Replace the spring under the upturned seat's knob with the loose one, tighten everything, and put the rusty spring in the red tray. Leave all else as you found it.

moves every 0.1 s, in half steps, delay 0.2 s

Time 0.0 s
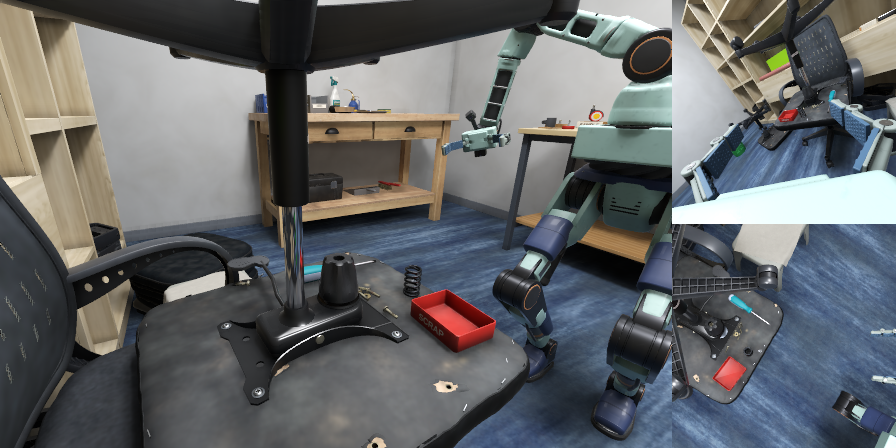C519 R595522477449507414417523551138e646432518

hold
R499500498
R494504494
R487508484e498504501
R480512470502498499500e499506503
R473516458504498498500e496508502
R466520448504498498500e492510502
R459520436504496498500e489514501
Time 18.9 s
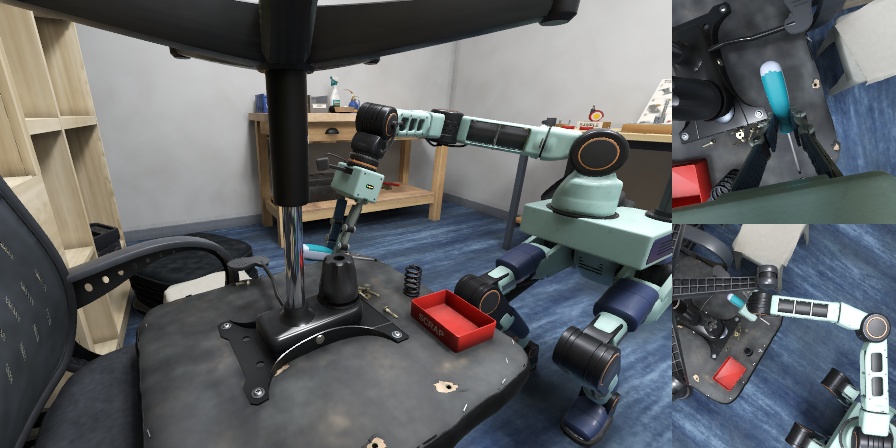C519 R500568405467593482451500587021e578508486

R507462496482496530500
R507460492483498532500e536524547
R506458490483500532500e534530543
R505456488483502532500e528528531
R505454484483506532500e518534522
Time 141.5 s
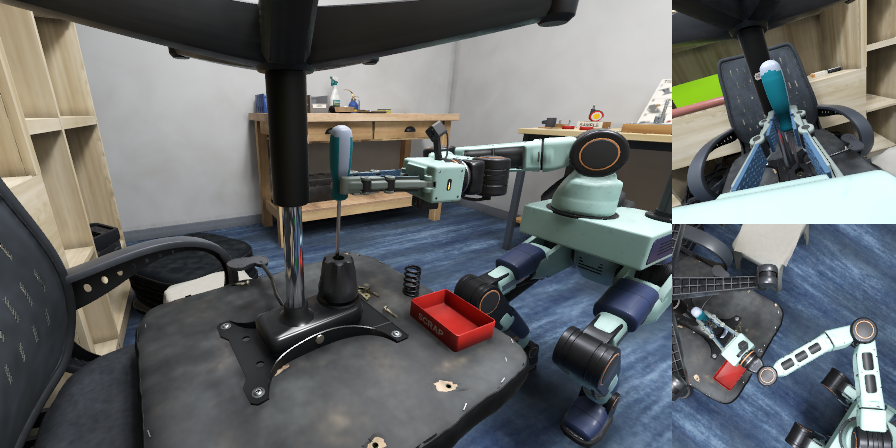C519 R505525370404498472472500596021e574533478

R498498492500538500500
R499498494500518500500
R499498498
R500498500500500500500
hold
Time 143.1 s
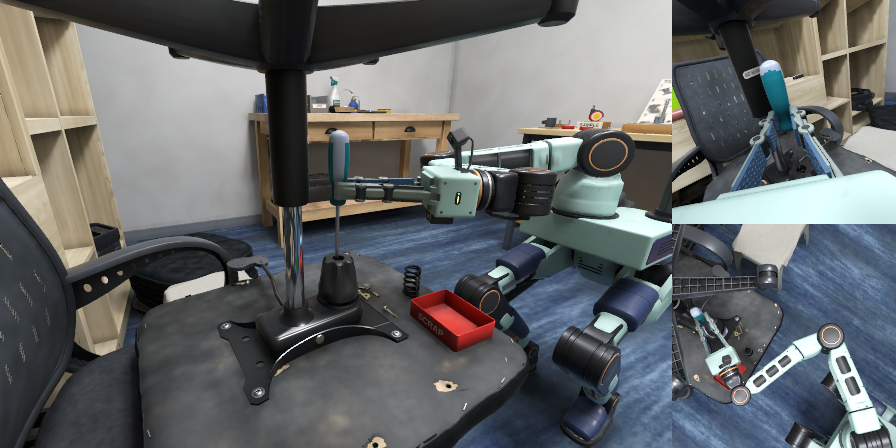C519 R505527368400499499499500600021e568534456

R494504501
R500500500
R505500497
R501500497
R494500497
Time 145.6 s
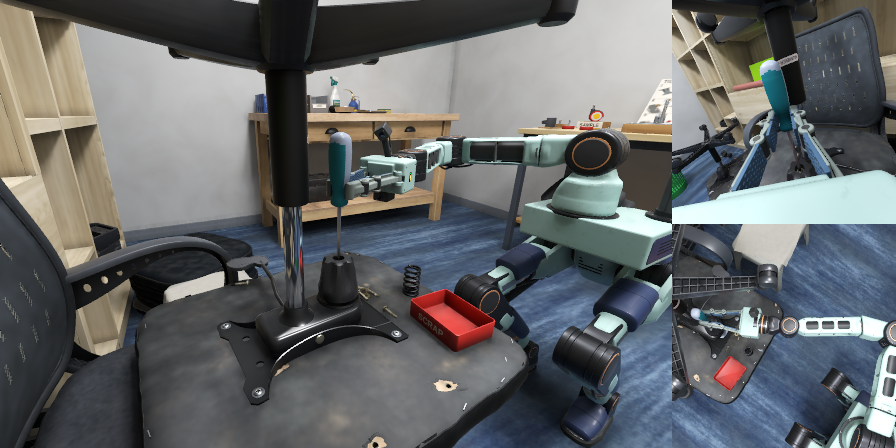C519 R504527372447500415415500553021e591527504

R492510502502454499500
R493510499503460501500
R493508499503468501500
R496502500503484501500
R497498499501498502500
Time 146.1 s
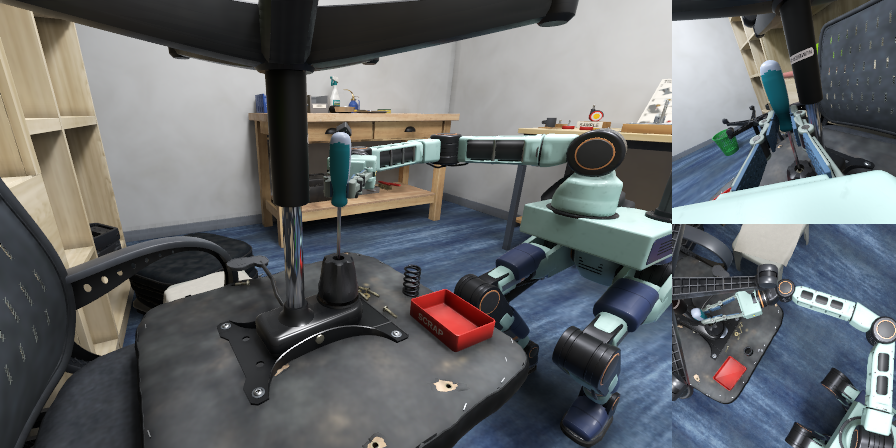C519 R502527372486499401401500514021e584524495

R502494499501518502500
R504492500498536501500
R507492501496548502500
R509496500496554502500
R508496498498560501500
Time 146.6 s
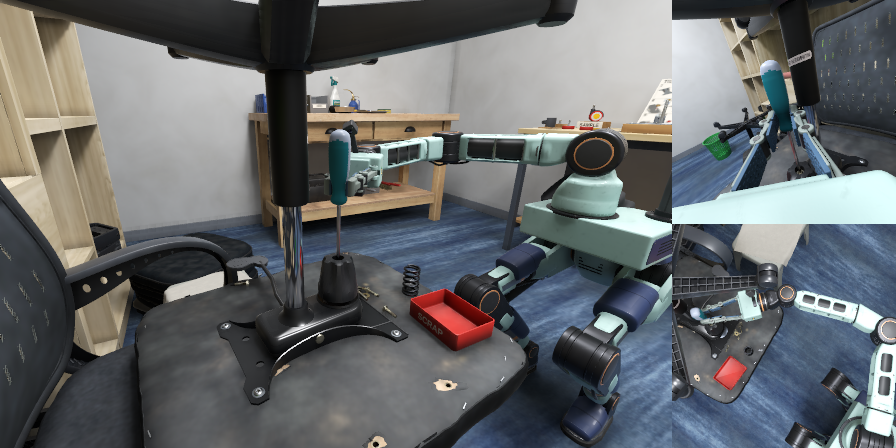C519 R502526372472500404404500528021e585523498

R507498496498562501500e503526501
R507498496498562501500e479524473
R506498494498564501500e456522446
R503496494500564500500e435516412
R502496490500566500500
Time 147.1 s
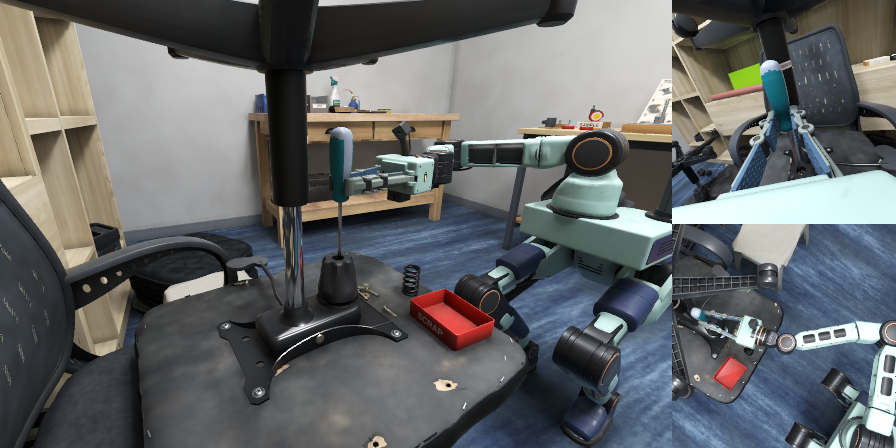C519 R505525371425498434434500575021e589529502

R500498491500566500500
R500496491500564500500
R499496489500560500500
R497498490500552500500
R498498492500538500500
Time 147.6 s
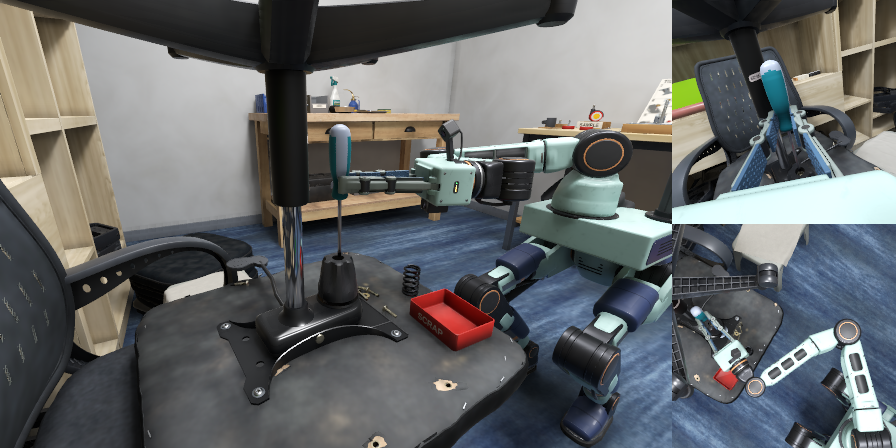C519 R506525369401500488488500599021e571532470

R500498496500518500500
hold
hold
hold
R500510500498498501500
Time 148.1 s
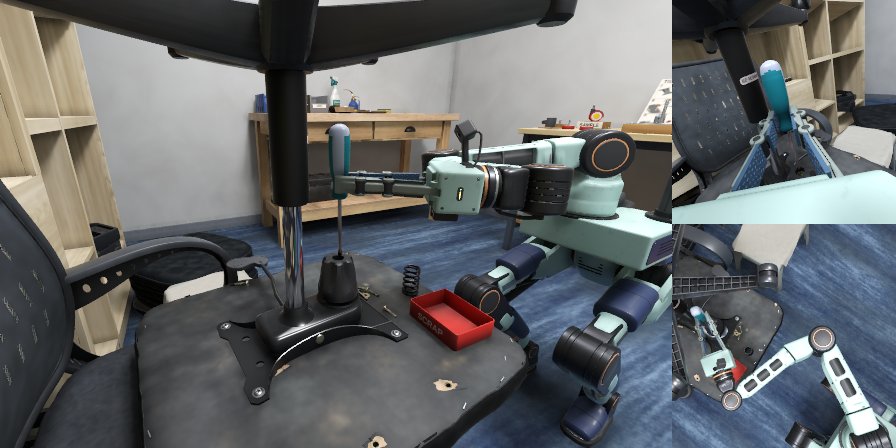C519 R506525368401500511511499599021e566532448

R499518503498496501500
R495514503500496500500
R491506500
R497504499
R505500497
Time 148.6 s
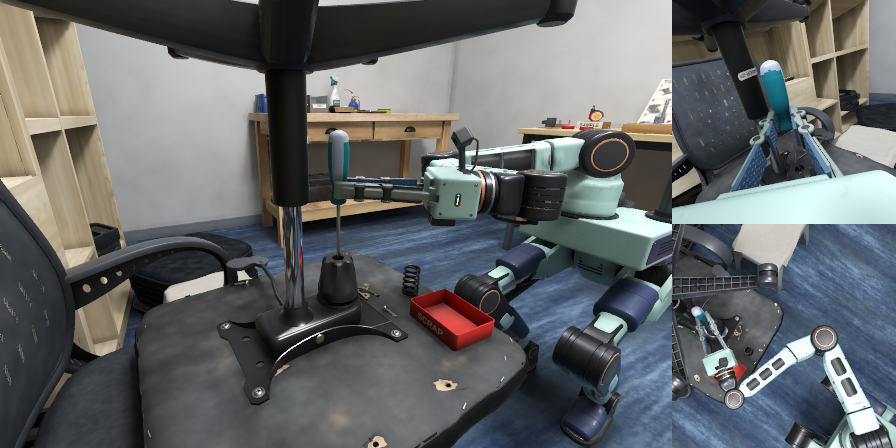C519 R505527369400500508508500600021e567533450

R501500497
R495500498500498500500
R496500500499490498500
R500502504498478501500
R501504506499464503500
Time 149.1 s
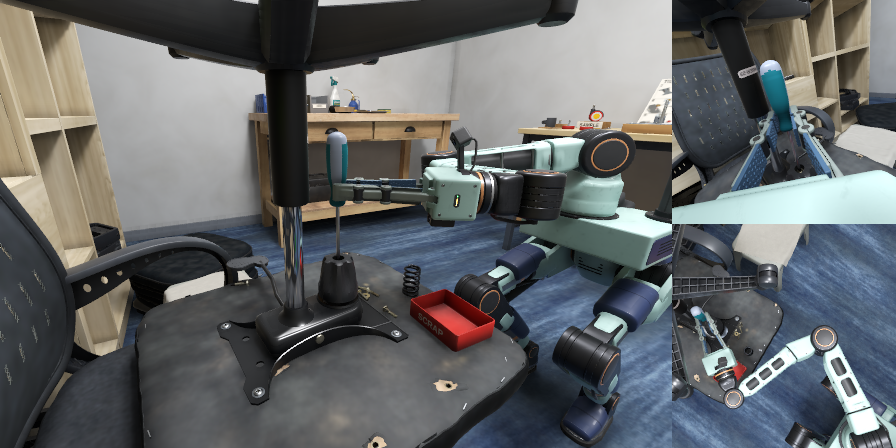C519 R505528368400501507507499600021e567533450

R500504504501456502500
R498504505502452499500
R498504505502452499500
R498506505500452500500
R497506504500452500500
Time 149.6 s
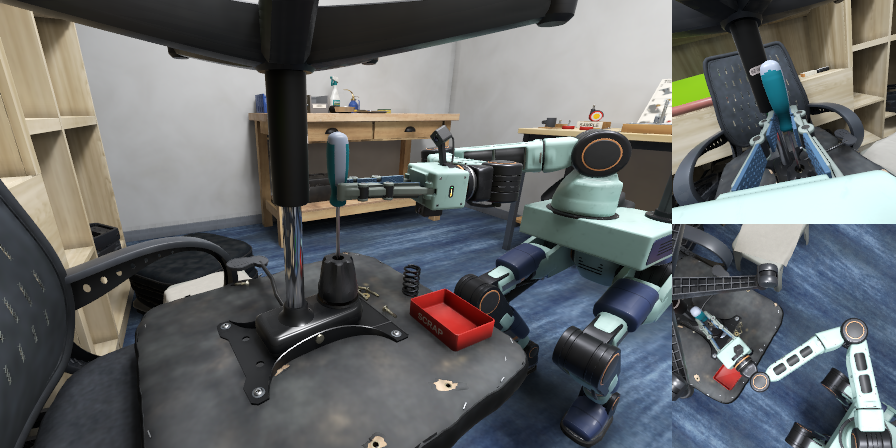C519 R505527370404500471471500596021e573532475

R496506505502450499500
R495506503502450499500
R495508503502452499500
R493508504502452499500
R493508504501450497500
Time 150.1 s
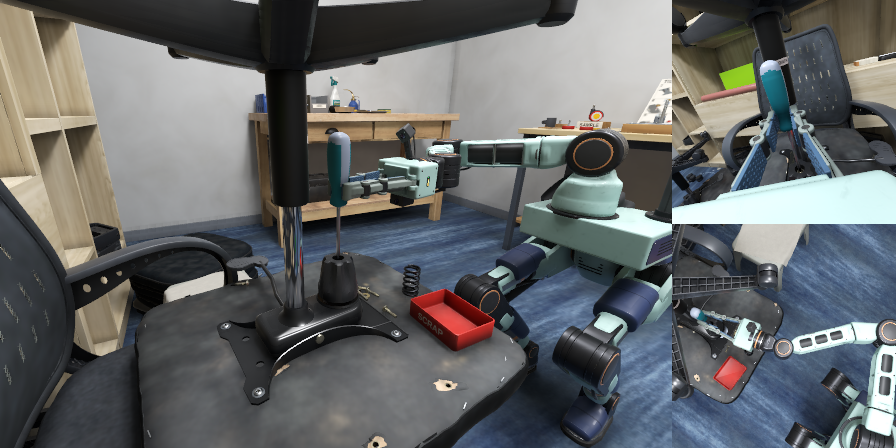C519 R504527371427499432432499573021e587529499

R492508502501450497500
R492508502502452499500
R491508500502452499500
R489508501502454499500
R490508498502454499500
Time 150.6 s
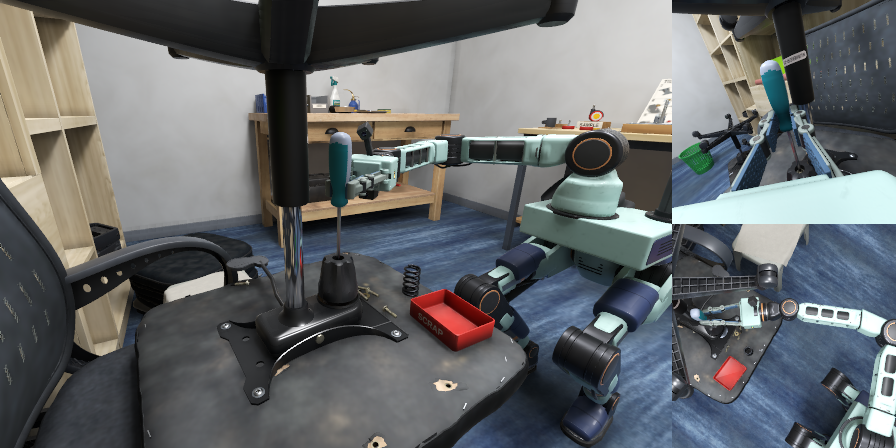C519 R503527372466500406406499534021e589526502

R490508498500460500500
R493506499501470502500
R495502498501482502500
R496496497501498502500
R499492498501520502500
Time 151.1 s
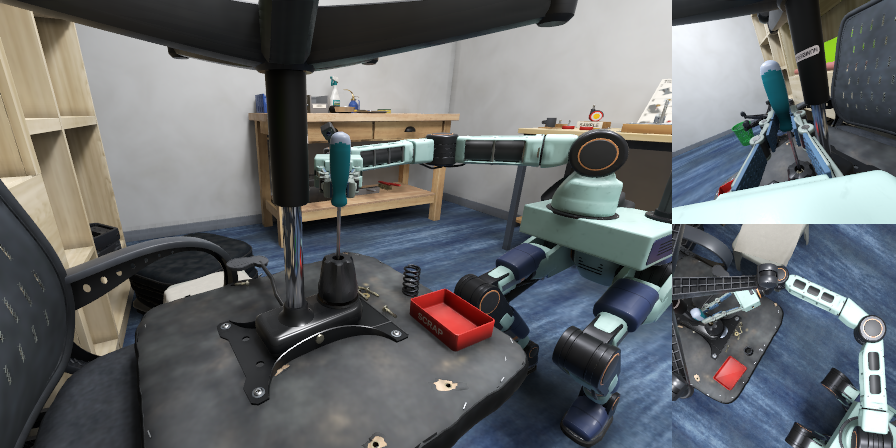C519 R501527372502499400400500498021e578524487

R502490499498536501500
R504494500496548502500e554518576
R506498499496556502500
R509496500498560501500
R508498498498560501500
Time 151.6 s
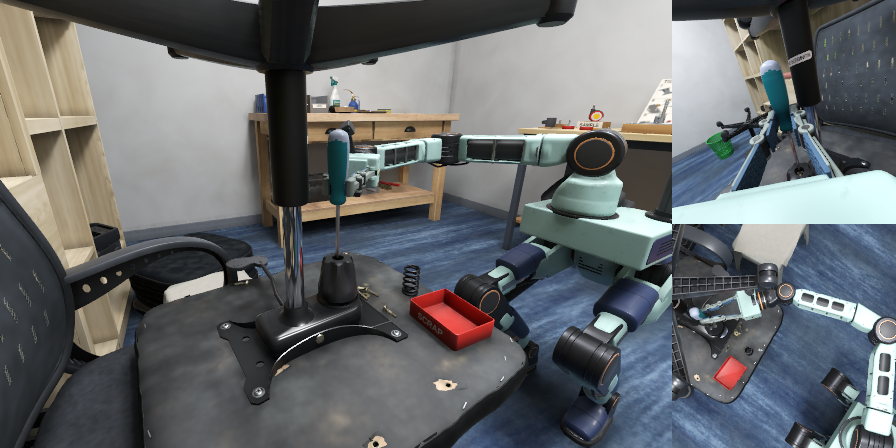C519 R502526372473499404404500527021e585524497

R507496496499562503500
R505496497498564501500e478520471
R504496495500564500500
R503498494500564500500
R501498493500562500500
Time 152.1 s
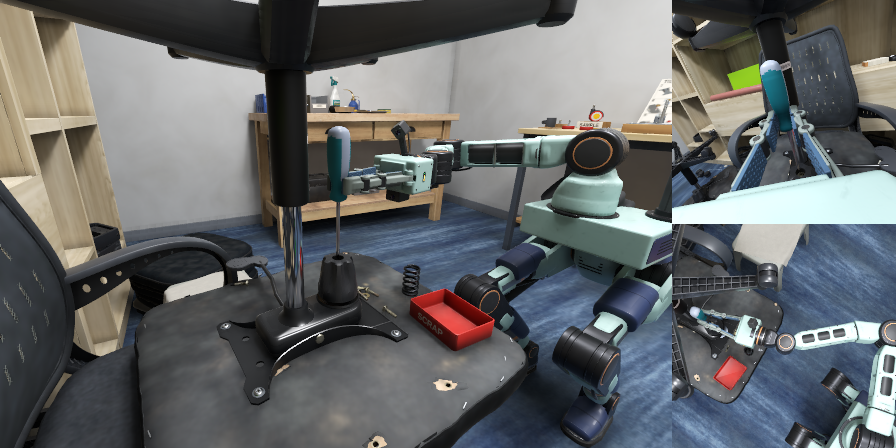C519 R504525371424498435435500576021e589529501

R500496491500562500500
R498496492500558500500
R500498491499552498500
R499498494499540498500
R500498496500522500500
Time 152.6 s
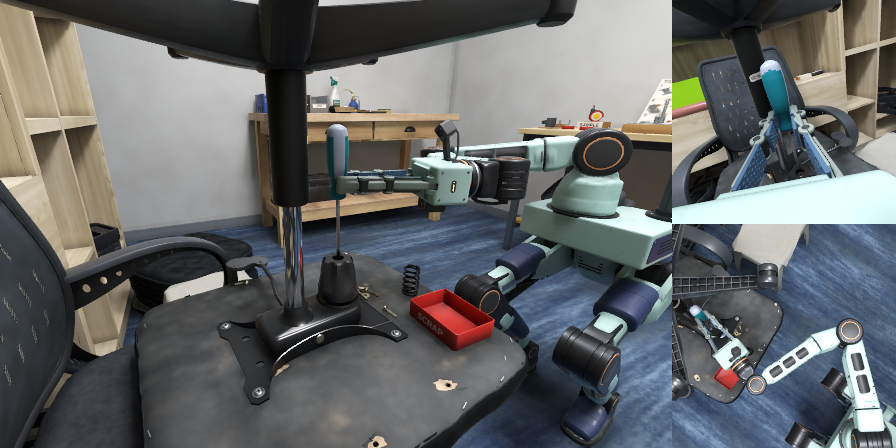C519 R505525369401500485485500599021e571532471

hold
hold
hold
R500510500500498500500
R499518503500496500500
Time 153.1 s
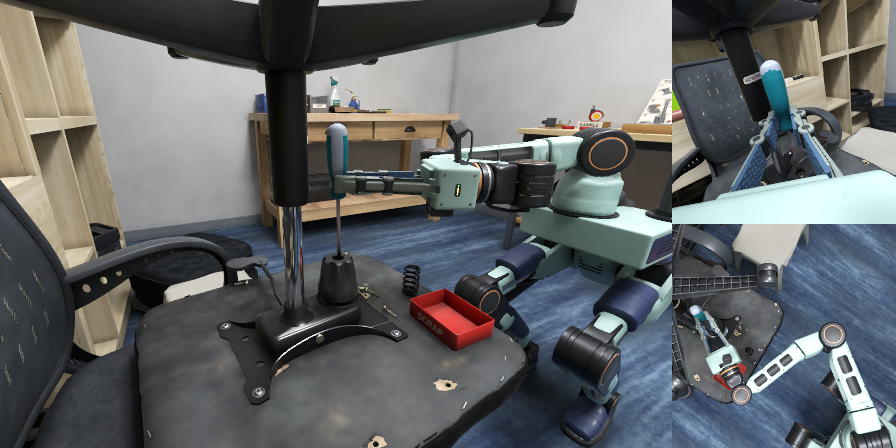C519 R505525369400500499499500600021e568531457

R496516500
R493506499500498500500
R499504498
R504500500
R501500497
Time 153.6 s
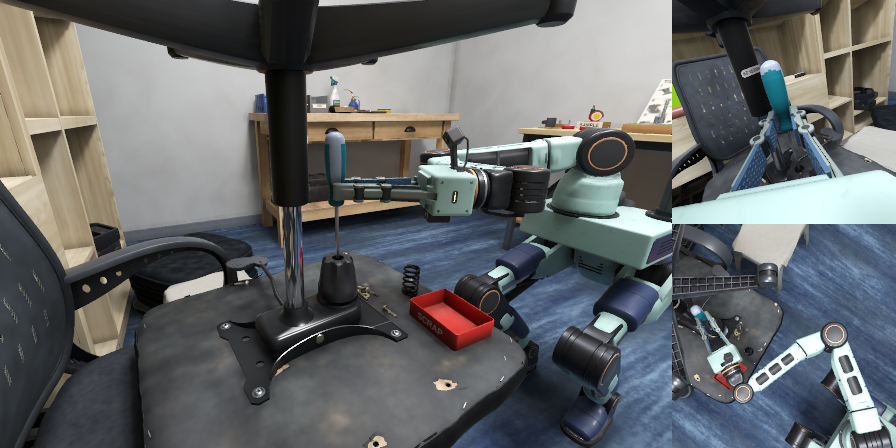C519 R504528369400501497497500600021e568533459

R495500496500498500500
R497502499500490500500
R499502503498478501500
R500504504498464501500
R500504504500456500500
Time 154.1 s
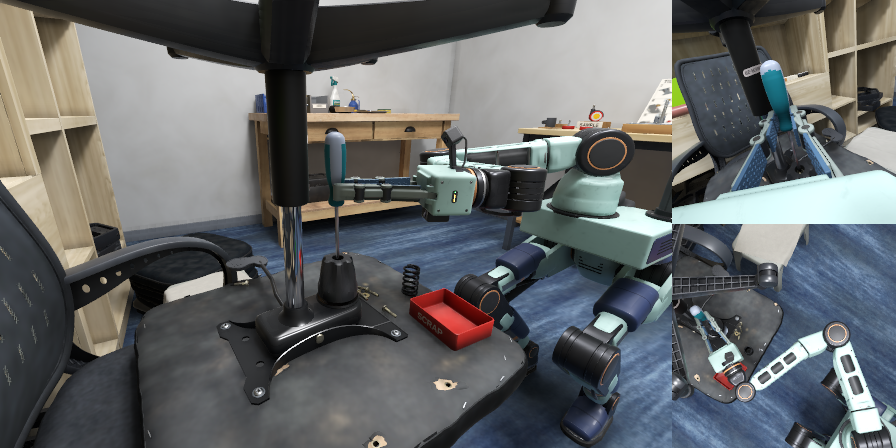C519 R504528369400500492492499600021e568532461

R500504504500454500500
R500506504500452500500
R498506505502450499500
R497506504502452499500
R496506505501452497500
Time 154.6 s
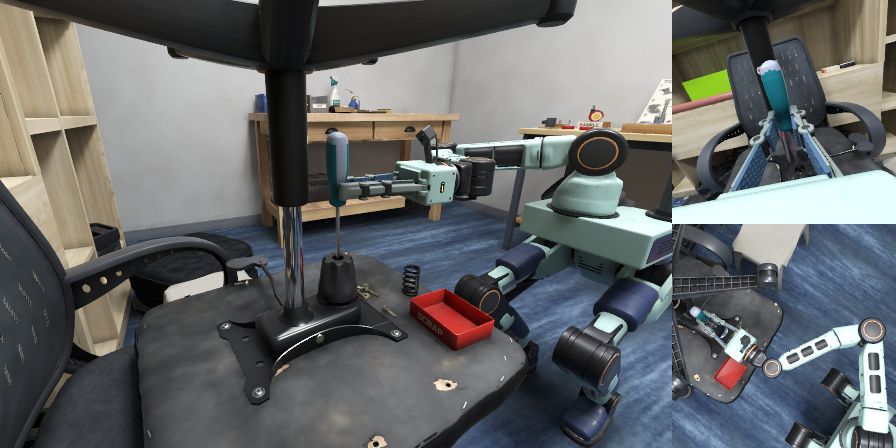C519 R504527370412499452452500588021e579531488

R495508503501452497500
R493508504502452499500
R492508502502452499500
R492508502501452497500
R492508502502454499500
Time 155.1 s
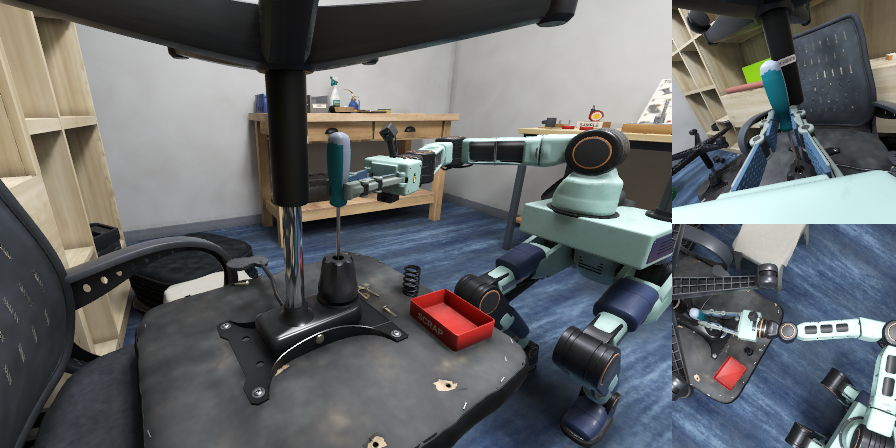C519 R504527371442500418418499558021e590527503

R491508500502454499500
R491508500502454499500
R493508499500460500500
R493508499500470500500
R495502498503484501500
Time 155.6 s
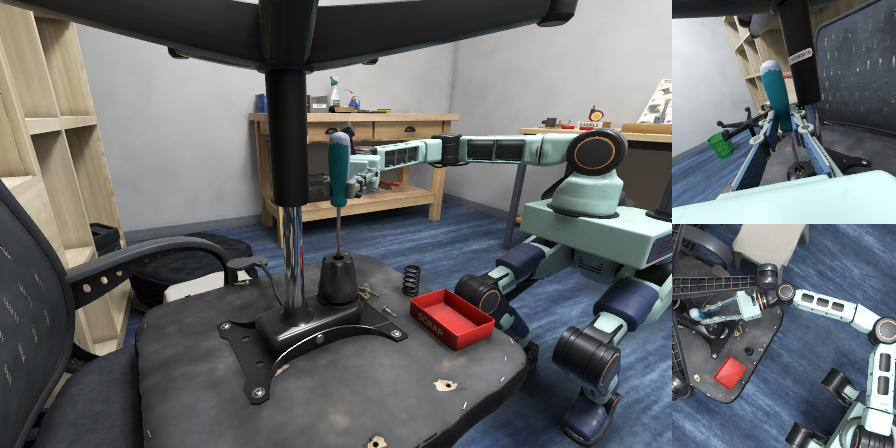C519 R502527372483500401401500517021e585525497

R496496497503498501500
R499492498501518502500
R502490499496536502500
R504494500496548502500
R507498501496554502500
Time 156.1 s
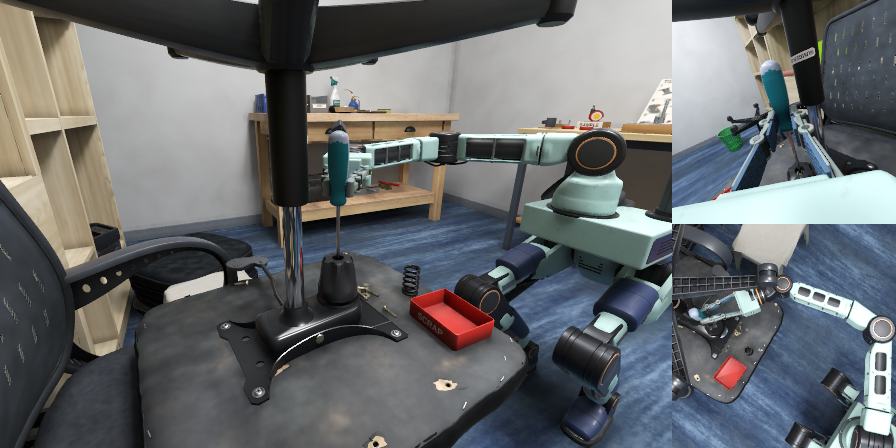C519 R502526371483500401401500517021e582523493

R509496500498560501500
R508496498498562501500e507522505
R505498497499562503500
R503498496498562501500
R503496494500564500500
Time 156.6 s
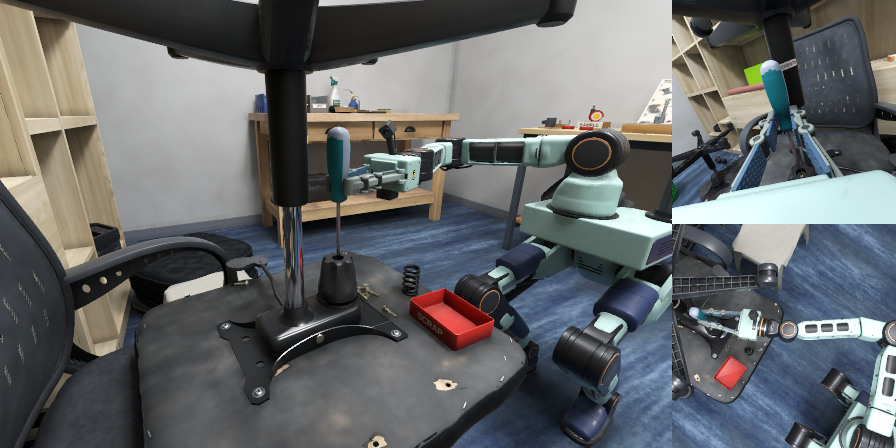C519 R504525371435498424424500565021e590528503

R501496493500564500500
R501496493500564500500
R498498492500564500500
R498498492500560500500
R498498492499552498500
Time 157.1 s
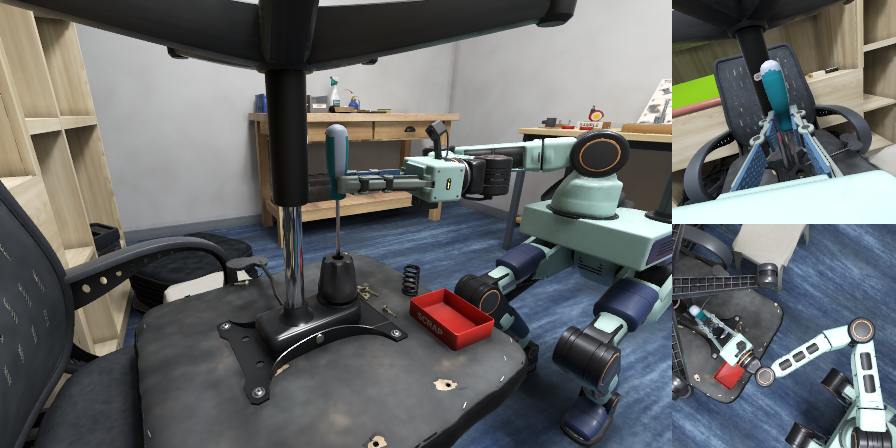C519 R505525370404499474474500596021e575532480

R499496494499538498500
R500498496500520500500
R498498496
hold
hold
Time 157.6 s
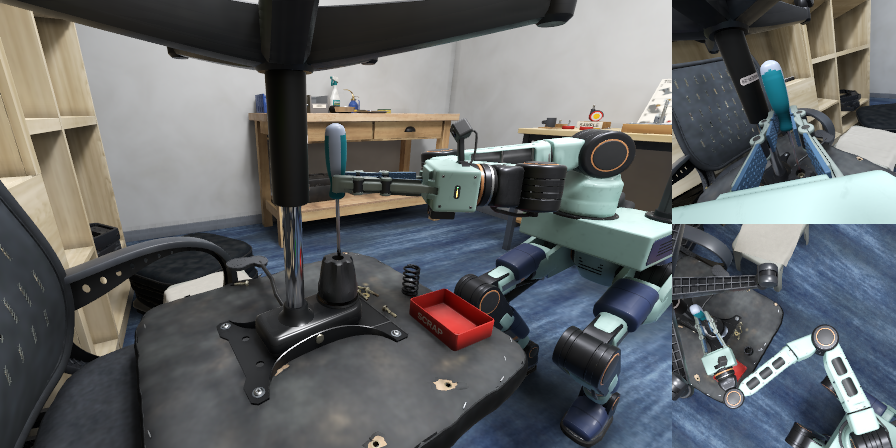C519 R505525369400500508508500600021e566531451

R501510502500498500500
R502520504500496500500
R496516502
R493506499
R499504498
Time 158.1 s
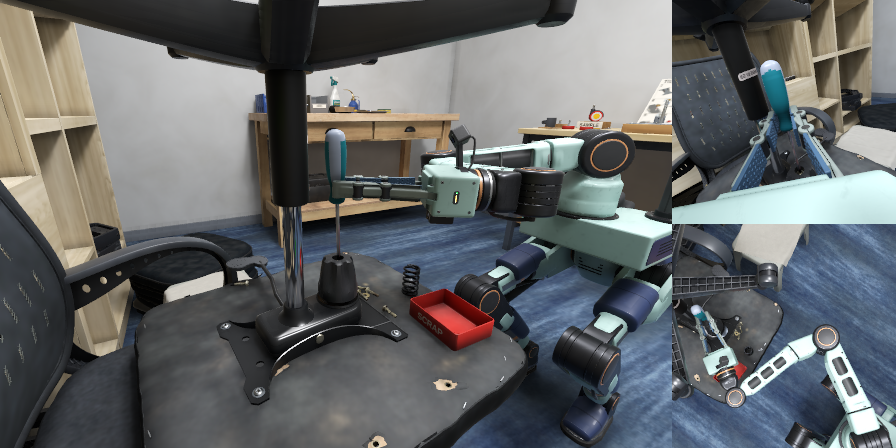C519 R505527369400500506506500600021e567532452

R504500498
R501500497
R495500498500498500500
R496500500500488500500
R499502503498478501500
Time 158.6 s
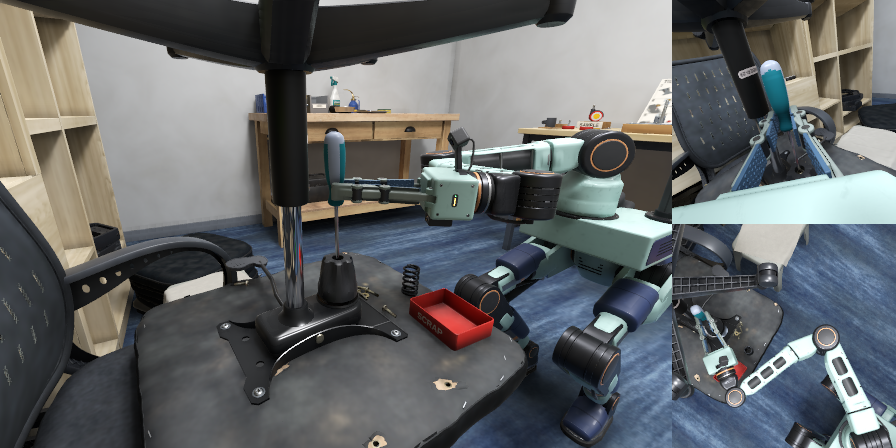C519 R504528368400500506506499600021e567533452

R503504505498466501500
R502504504499456503500
R502504504500452500500
R502504504502452499500
R500504504502452499500
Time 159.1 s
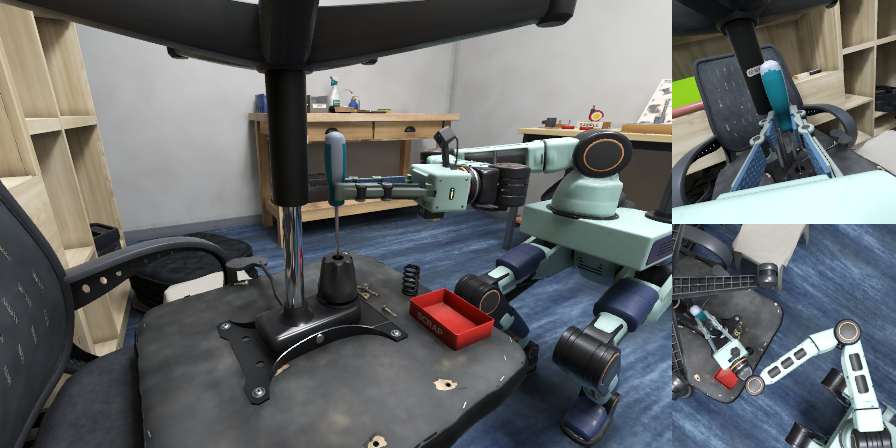C519 R504527369402499478478500598021e571533470

R498506505501452497500
R498506505501450497500
R497506504501450497500
R495508503501452497500
R494508501502452499500
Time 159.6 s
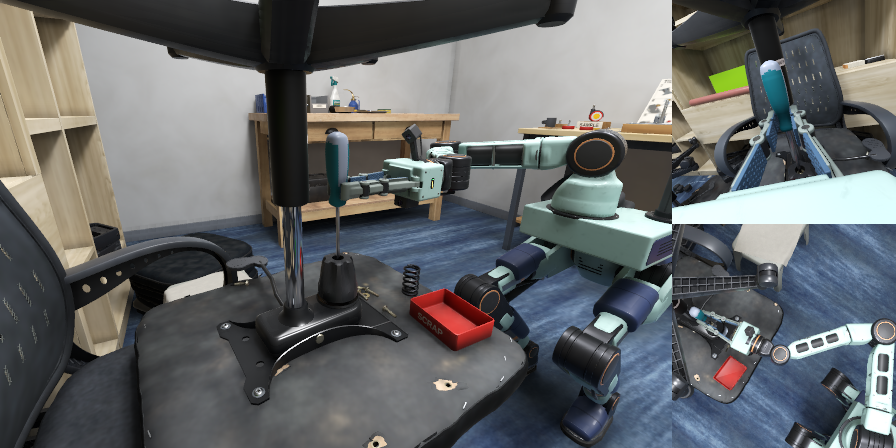C519 R504527370422499437437500578021e585530496

R494508501502452499500
R491508500502452499500
R491508500501454497500
R491508500500454500500
R493508499500454500500
